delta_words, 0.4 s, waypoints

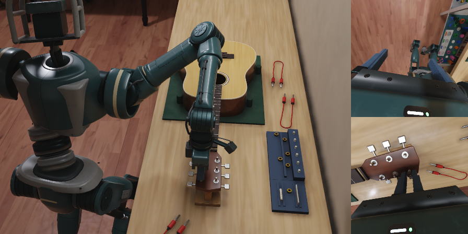R 53 993 911, 0 100 0, -11 0 -99, 16. L -590 775 1560, 0 100 0, 96 0 -28, 110. Base. Camera 1119, -2 65 76, 100 2 0

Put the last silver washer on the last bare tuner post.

R down 13 close 1 L right 0 B500500500
